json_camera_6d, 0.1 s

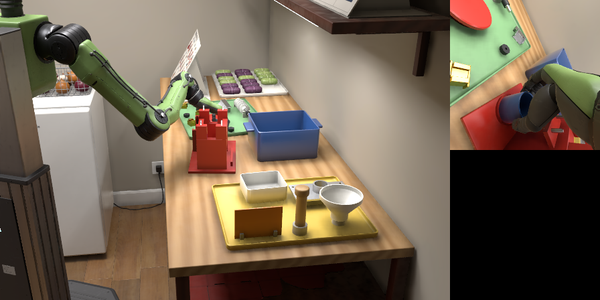R -37 -66 1893, 15 99 6, 91 -16 38, 48, tips 15 13 125, 24 76 126, 6 75 125, -10 43 56. Base. Camera 763, -1 -91 -40
{"arm": {"position": [-0.037, -0.066, 1.893], "rotation": [-0.386, 0.001, 0.923, 0.910, -0.162, 0.381], "gripper": 0.048, "thumb": [0.015, 0.013, 0.125], "index": [0.024, 0.076, 0.126], "middle": [0.006, 0.075, 0.125], "ring": [-0.010, 0.043, 0.056]}, "base": [0.000, 0.000, 0.000]}

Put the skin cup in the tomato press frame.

{"arm": {"position": [-0.036, -0.063, 1.894], "rotation": [-0.389, 0.001, 0.921, 0.909, -0.161, 0.384], "gripper": 0.033, "thumb": [0.016, 0.030, 0.122], "index": [0.023, 0.067, 0.124], "middle": [0.006, 0.066, 0.123], "ring": [-0.010, 0.042, 0.056]}, "base": [0.000, 0.000, 0.000]}
